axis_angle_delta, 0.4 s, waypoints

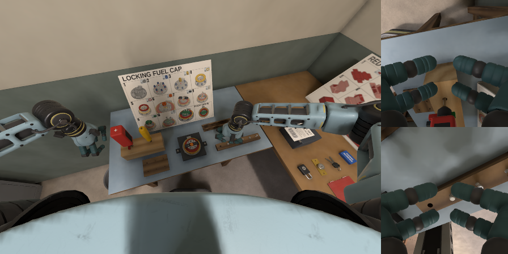R 390 -182 40, -1 1 -100, -22 -97 -1, 13, tips 19 -15 109, 19 14 109, -19 14 109, -19 -14 109. L 331 381 115, 0 0 -100, 100 9 0, 16, tips 19 16 109, 19 -16 109, -19 -16 109, -19 16 109. Base. Head 0 60. Camera 119 0 635, 50 0 -87, 0 -100 0

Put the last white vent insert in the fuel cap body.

right position: 0.3 -1.3 -2.4; rotation: -0.36 -0.19 -0.92 1.3; gripper: 1.3; thumb: 0.0 0.0 0.0; index: 0.0 -0.1 0.0; middle: 0.0 0.0 0.0; ring: 0.0 0.0 0.0
left position: 0.0 0.0 0.0; gripper: 1.6; thumb: 0.0 0.0 0.0; index: 0.0 0.0 0.0; middle: 0.0 0.0 0.0; ring: 0.0 0.0 0.0
base: 0.0 0.0 0.0
